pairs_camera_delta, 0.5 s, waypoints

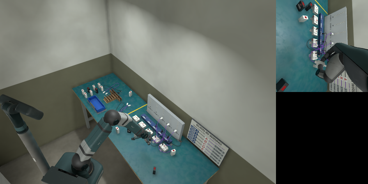R 104 425 1627, 37 86 35, 26 -46 85, 1, tips 17 33 107, 19 52 109, 7 45 62. Base. Camera 1617, 1 -76 -65

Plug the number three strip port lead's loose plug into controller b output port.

position x=+0 y=+0 z=+0 rotation rx=+0.1 ry=-0.1 rz=+0.0 grip=-1 thumb thumb_x=+0 thumb_y=+4 thumb_z=-3 index index_x=+3 index_y=-12 index_z=-9 middle middle_x=+0 middle_y=+0 middle_z=+0 | base forward=+55 left=+2 turn_left=+3.8
